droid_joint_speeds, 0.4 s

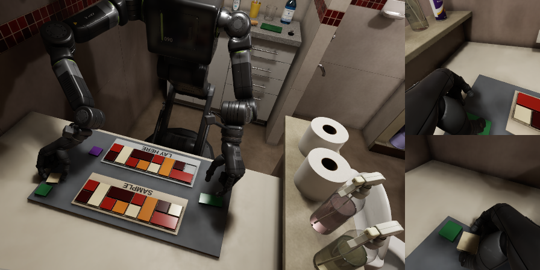R joints 85 25 -110 74 -143 74 -22, 664 -221 826, 56 13 -82, 23 -97 1, 26, tips 16 19 124, 15 75 126, 7 43 74, -10 40 66, -21 39 59. L joints 34 21 -7 101 10 -85 63, 599 281 914, 35 -35 -87, -72 -70 -1, 26, tips 15 -18 125, 15 -76 126, 7 -44 74, -10 -40 66, -21 -39 60. Torso joints 276. Base. Camera 985 270 1515, -69 -8 -72, -23 97 11

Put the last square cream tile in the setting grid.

[0.00, 0.00, 0.00, 0.00, 0.00, 0.00, 0.00, 0.95, -0.001, 0.021, 0.000, 0.000, -0.021, 0.000, 0.000, 0.000, 0.000, 0.000, 0.000, 0.000, 0.000, 0.000, 0.000, 0.00, 0.00, 0.00, 0.00, 0.00, 0.00, 0.00, 0.73, 0.000, 0.000, 0.000, 0.000, 0.000, 0.000, 0.000, 0.000, 0.000, 0.000, 0.000, 0.000, 0.000, 0.000, 0.000, 0.000, 0.000, 0.000, 0.000]
